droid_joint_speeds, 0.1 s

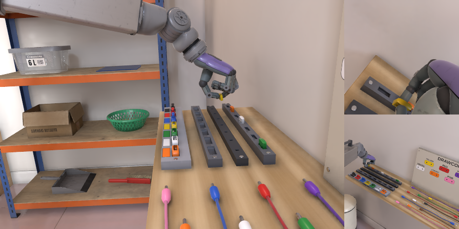R joints -39 78 237 -26 -46 43, 707 476 43, 3 0 -100, 99 16 3, 0, tips 17 38 104, 19 56 104, 7 34 77, -8 29 70, -17 31 62. Torso joints 697. Base. Camera 740 -242 212, -22 94 -28, 98 21 -5

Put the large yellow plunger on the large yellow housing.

[0.11, -0.07, -0.217, 0.04, 0.11, -0.09, 1.00, 0.000, 0.000, 0.000, 0.000, 0.000, 0.000, 0.000, 0.000, 0.000, 0.000, 0.000, 0.000, 0.000, 0.000, 0.000, 0.000, 0.000, 0.000, 0.00]
